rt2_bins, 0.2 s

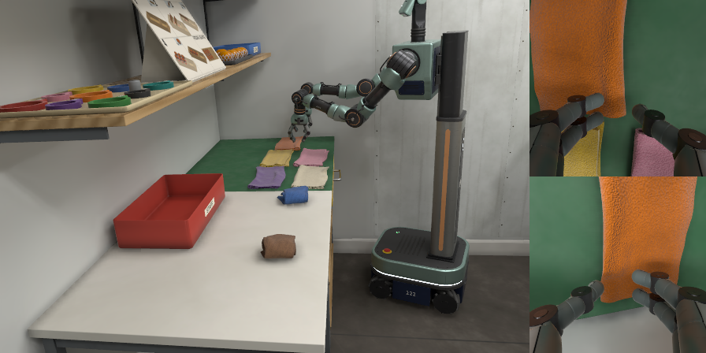R 692 -44 66, 19 7 -98, 92 33 20, 30, tips 0 -24 145, 12 23 146, -12 23 147. L 626 129 58, 15 -12 -98, -94 -33 -10, 30, tips 0 24 145, 12 -23 147, -12 -23 147. Base. Camera -352 2163 630, 48 -81 -32, -87 -49 -7

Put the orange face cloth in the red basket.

0 127 126 120 127 130 126 210 128 132 126 128 124 127 128 125 127 129 126 122 134 126 132 210 128 124 127 128 131 127 128 132 127 128 128 128
